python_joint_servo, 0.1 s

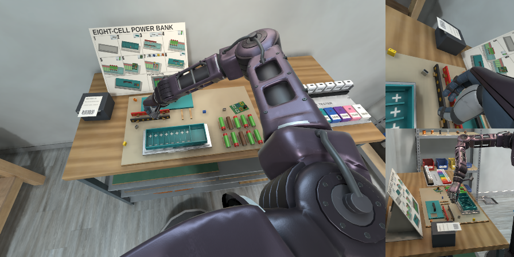R joints 90 35 -122 94 52 -31 58, 552 -85 85, -1 0 -100, 87 49 -1, 17, tips 13 24 105, 20 54 105, 5 54 105, -8 34 56, -18 33 50. Torso joints 705. Base. Camera 114 -36 613, 49 -25 -84, -46 -89 0
arm.servo_j([1.578, 0.603, -2.130, 1.639, 0.901, -0.542, 1.008])
arm.gripper.move(0.017)
arm.move_thumb(0.013, 0.024, 0.105)
arm.move_index(0.020, 0.054, 0.105)
arm.move_middle(0.005, 0.054, 0.105)
arm.move_ring(-0.008, 0.034, 0.056)
arm.move_little(-0.018, 0.033, 0.050)
torso.move(0.705)
base.move(0.000, 0.000, 0.000)

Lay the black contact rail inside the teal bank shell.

arm.servo_j([1.502, 0.549, -2.017, 1.619, 0.762, -0.806, 1.337])
arm.move_index(0.020, 0.054, 0.106)
arm.move_ring(-0.008, 0.033, 0.055)
arm.move_little(-0.017, 0.033, 0.050)
